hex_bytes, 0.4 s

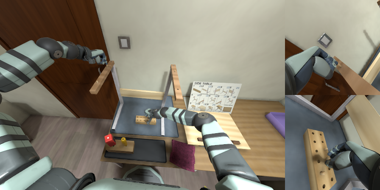R 48 756 421, 0 100 1, -54 0 84, 15, tips 13 25 104, 20 52 106, 5 53 105, -9 34 56. L -225 303 535, 22 94 27, -36 34 -87, 0, tips 18 -37 67, 15 -39 104, 5 -36 62, -8 -34 55. Base. Head 6 48. Camera 822, 0 74 67, 100 0 0

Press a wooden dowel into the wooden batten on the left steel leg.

800800800800800800F3E8018218018017D48028007CF801800800800800800800800800800FFF800800800800800800800800800800800800800800800800800
